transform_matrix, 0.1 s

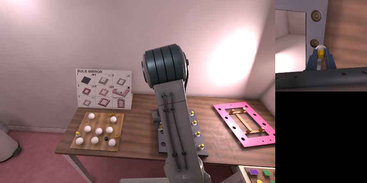R 457 -2 92, 0 0 -100, -8 100 0, 17. Base. Camera 8 148 782, 75 -2 -67, -2 -100 0
matrix: -0.997 -0.082 0.003 0.457 -0.082 0.997 0.003 -0.002 -0.004 0.003 -1.000 0.092; gripper: 0.017
base: 0.000 0.000 0.000

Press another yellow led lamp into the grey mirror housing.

matrix: -0.997 -0.082 0.003 0.455 -0.082 0.997 0.000 -0.023 -0.003 0.000 -1.000 0.092; gripper: 0.000
